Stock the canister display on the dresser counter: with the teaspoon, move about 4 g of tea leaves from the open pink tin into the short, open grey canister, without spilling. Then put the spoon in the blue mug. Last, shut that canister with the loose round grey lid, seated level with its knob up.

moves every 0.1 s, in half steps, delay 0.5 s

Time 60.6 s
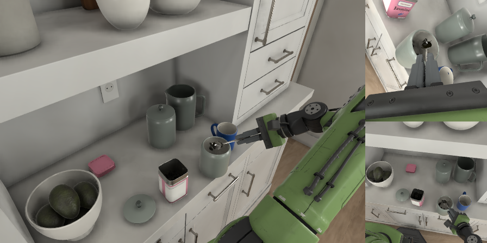C537 R543630392423559524458425551007e580557332

R496502498551456478500
R498500497532472486500
R499498498515486493500
hold
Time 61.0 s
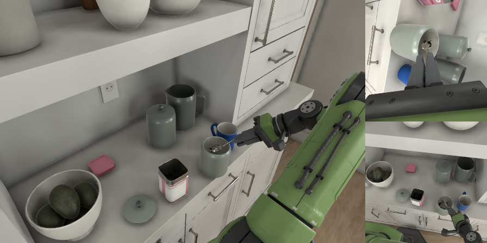C537 R543632392426564522433427488007e575555336

R499498498
hold
hold
hold
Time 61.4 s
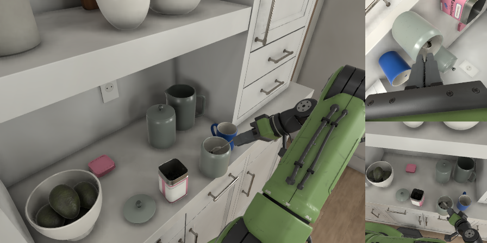C537 R542633392429567522433446450007e572554337

R499486496502500499500
R499472496503502498500
R498452497508504494500
R497438500512508489500
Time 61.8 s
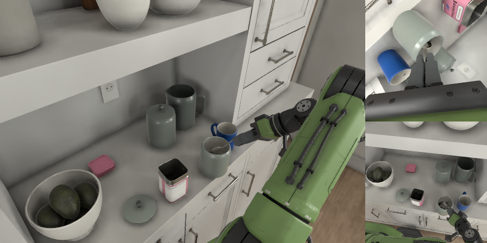C537 R542633392429567522433446448007e572554337

R504434512520512480500
R510444530524516472500
R514464548525518463500
R516482561524518459500
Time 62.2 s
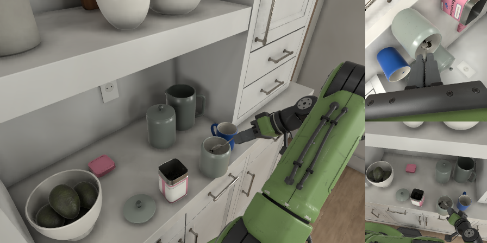C537 R542628392431568525431449448007e570549335

R520500563520516460500
R520512560515514466500
R518516547509510476500
R513514530503506485500
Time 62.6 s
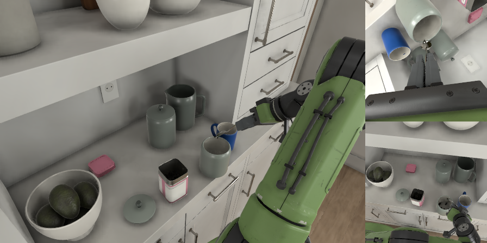C537 R544617398448574542419471450007e558537328

R508508514
R504502502500502497500
hold
hold
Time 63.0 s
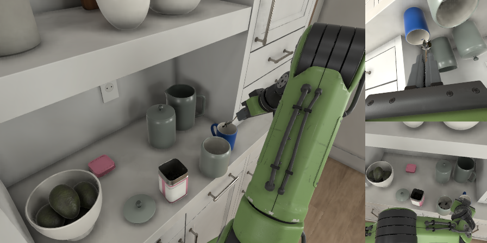C537 R547618409468578554411495455007e551534330

hold
hold
hold
R500508500
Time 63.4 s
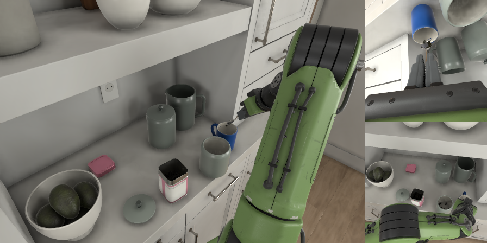C537 R549620412474579555410500457007e549535332

R498520501
R497538502e513518518
R496550505
R496558508
R494556509503500500500
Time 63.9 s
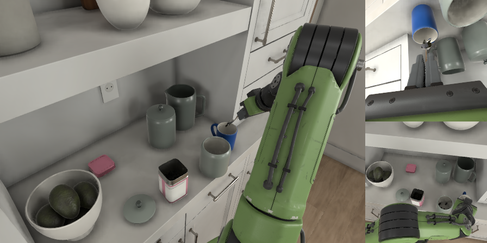C537 R549620412474579555410500457007e549535332

R493554508
R495548506
R496538505
R498528504
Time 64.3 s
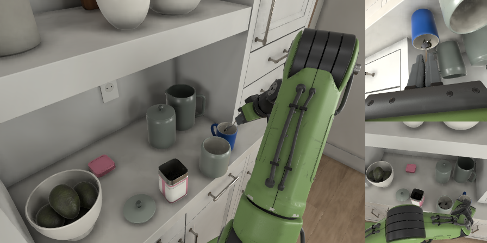C537 R548628413474579555410500457007e551538335

R498516501
R499508498500500500515
hold
hold
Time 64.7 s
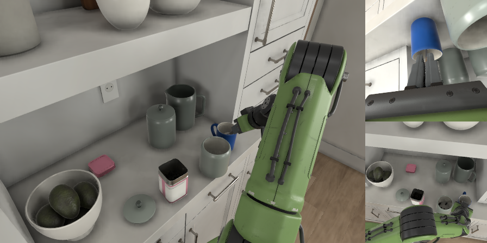C537 R547641415473579556410500457007e553546343

hold
hold
hold
hold
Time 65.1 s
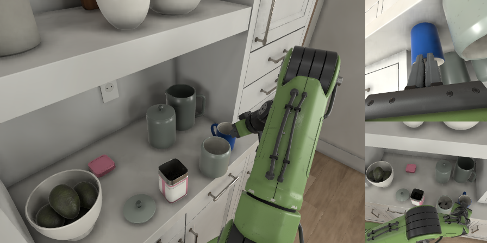C537 R547644416473579556410500457008e554548345

hold
R502498499
hold
hold
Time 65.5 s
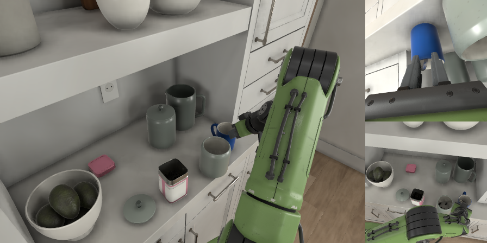C537 R547644416473579556410500457022e554548345

R500496497
hold
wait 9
R501488494
R504476492
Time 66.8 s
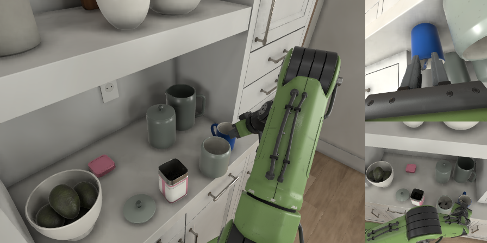C537 R547644416473579556410500457022e554548344

R505458486
R504442482
R496436478502496496500
R483438475506488491500
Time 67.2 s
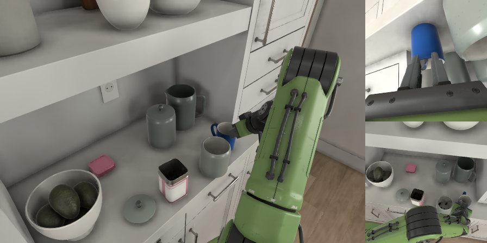C537 R547644416473579556410500457022e554548344

R455448471508478481500
R430458471512468473500
R409468469516460465500
R399474469518454461500
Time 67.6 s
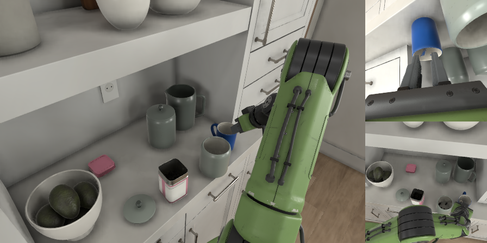C537 R548634413474579556410501456022e552541338

R394478470520452460500
R395482472518454458520
R397486473517454457500
R395490474517454457500
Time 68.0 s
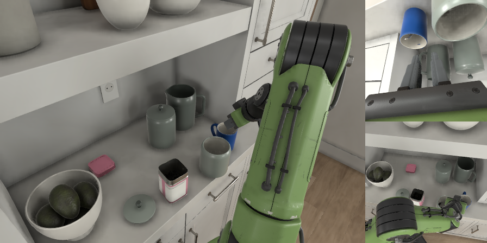C537 R537625408475578557420517442022e545534332

R398494475516454458500
R403498476514454456500
R408502475514454456500
R411506472514454456500
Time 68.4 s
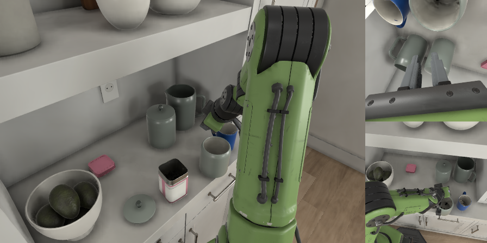C537 R513621401479577560457548424022e529527324

R417512470515454453500
R423516468515454453500
R432520464513456455500
R438524459510456454500
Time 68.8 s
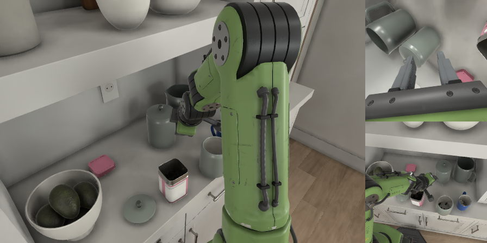C537 R493621396483576562501564423042e518526321

R448530452510456454500e444522505
R457534447512456453500
R468540441511456452500
R476546435508456451500
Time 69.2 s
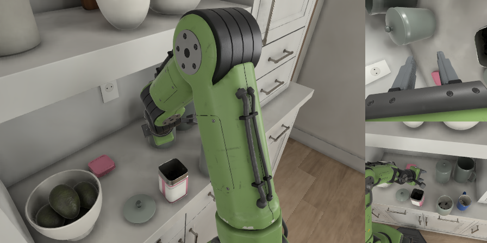C537 R478624391486575565541564435042e509528321

R488550428508458454500
R499552423508458454500
R509552420506462458500
R515550423505466461500
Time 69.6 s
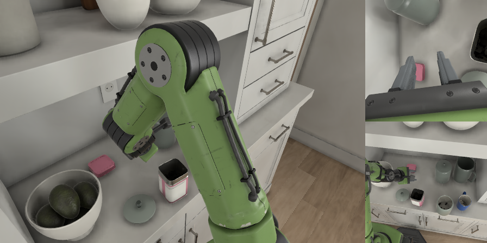C537 R466632379491574567581544463042e494533321

R515538443503476470500
R512524463503484480500
R509512483
hold
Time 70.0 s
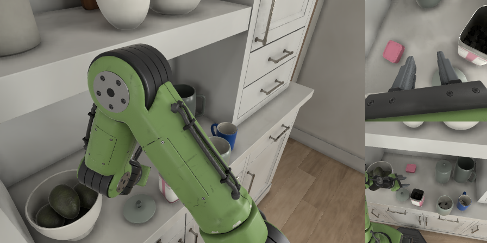C537 R465643364494573569598516492042e479541317

hold
hold
hold
hold
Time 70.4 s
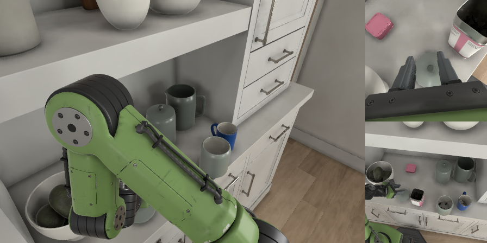C537 R467649355496572570600500505042e469548311

R503498500
R504500502
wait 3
R503506500
R503516500
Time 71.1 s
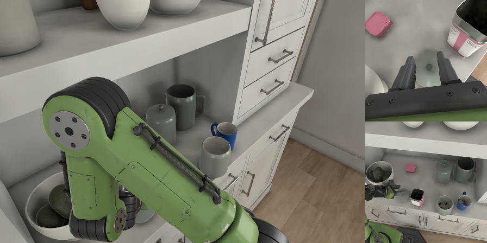C537 R467649355496572570600500505042e469548312

R504530502
R505540504
R505538504
R504530502
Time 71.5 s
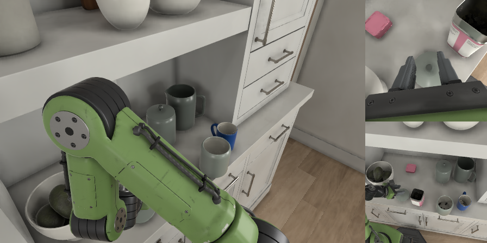C537 R467650355497572570600500505042e469549312

R503520500
R503512500
hold
hold
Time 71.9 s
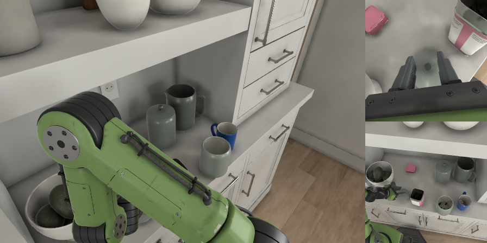C537 R468657356497572570600500505042e463557313

R503498500
R503498500500500500460
R503498500500500500460
R503498500500500500460
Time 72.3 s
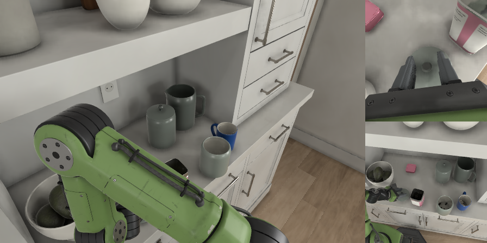C537 R468661356497572570600500505042e461560314

hold
hold
R503498500500500500470
hold
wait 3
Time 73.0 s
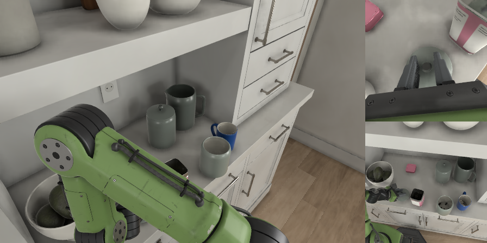C537 R468661356497572570600500505022e461561314

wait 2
R503488500
R501476502
R500456503
R498434504500502500500
R499412506500504500500
R503398508500506500500
R514398515500508500500
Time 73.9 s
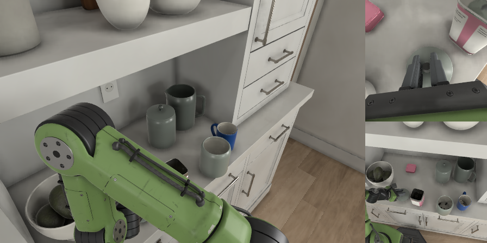C537 R467659356497572570600500505019e462558314

R525406523500510500500
R547424535500512500500
R567444545500516500500
R584466554501518502500
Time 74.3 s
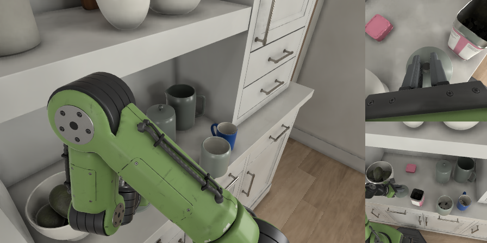C537 R467645357498572570600500503019e471547312

R592482558501520502500
R597494562500520500500
R597498562500520500500
R599498560500520500500
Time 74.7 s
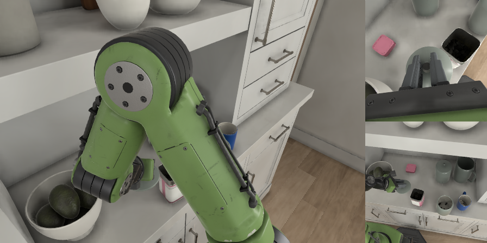C537 R473628363504572569600499495019e489531309

R599498560500522500500
R596498560500522500500
R595500558500520500500
R587504555501516502500
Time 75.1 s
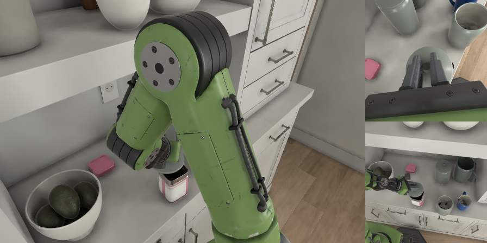C537 R494625377514572568598500480019e501527314

R578508549503514500500
R565510539502512499500e525516539
R551512531500508500500
R536508521500506500500
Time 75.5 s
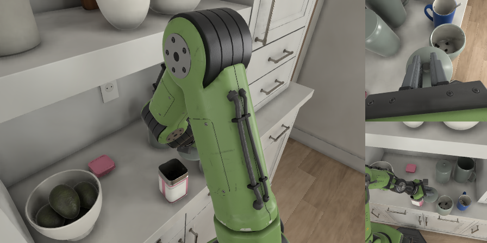C537 R514626389524572565594500465019e508528322

R521506511
R509500506
hold
hold
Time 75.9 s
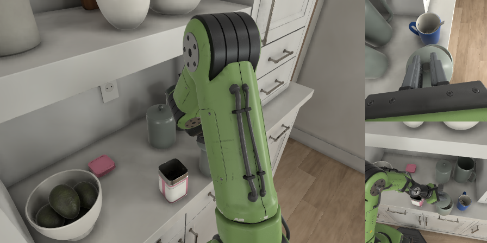C537 R526628398530572563591500458019e512531328

R502498496
hold
R500502497
R500506497
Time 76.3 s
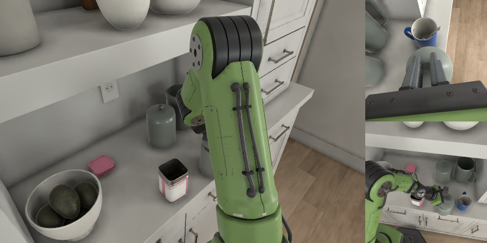C537 R530629401531572562590500456019e514533332

R500512497
R500514497
R500514497
R502512496
R502510499
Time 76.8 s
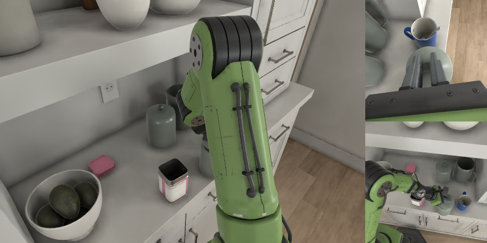C537 R530630400531572562590500456019e514533332

R502506499
R502502499
hold
hold
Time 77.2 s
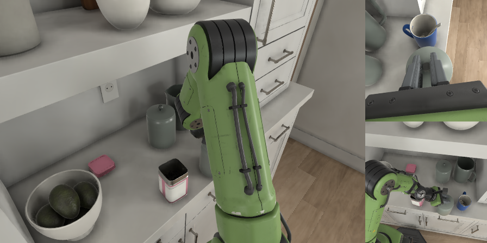C537 R530633400531572562590500456019e513535335

R502502499500500500523
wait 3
R502500499
hold
R502494496
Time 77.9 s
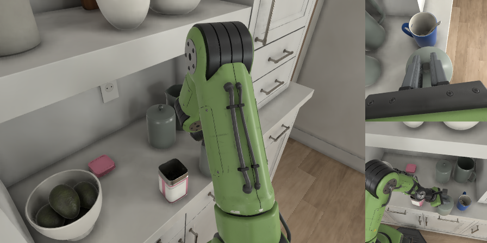C537 R530635400531572563590500456019e512536336

R501488494
R498478491
R496466488
R494450482
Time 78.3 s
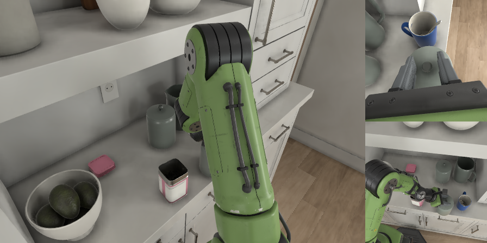C537 R530635400531572562590500456042e512536336

R490436477
R488430471
R487430470
R488442474
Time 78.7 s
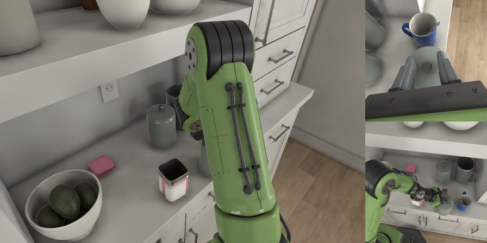C537 R529632399531572562590500456042e513533332

R493458480
R497476490
hold
R502496499
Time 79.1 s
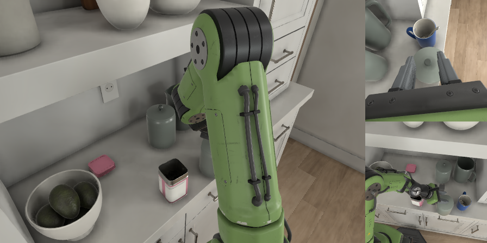C537 R527621395531572562590500456042e514527323

hold
hold
hold
hold
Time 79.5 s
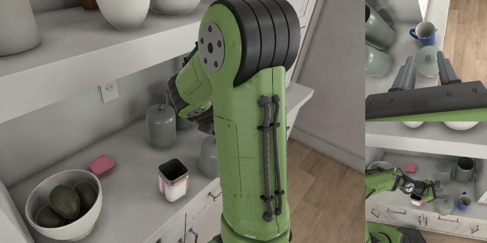C537 R525612391531572563590500456042e516523313

hold
hold
hold
hold
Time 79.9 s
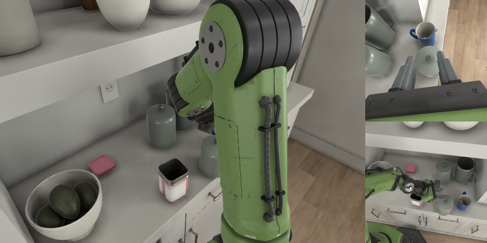C537 R525612391531572562590500456042e516523313

hold
hold
hold
hold
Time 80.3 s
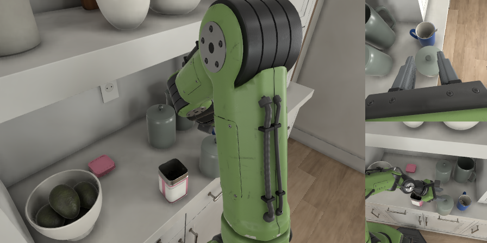C537 R525612391531572562590500456042e516523313

done
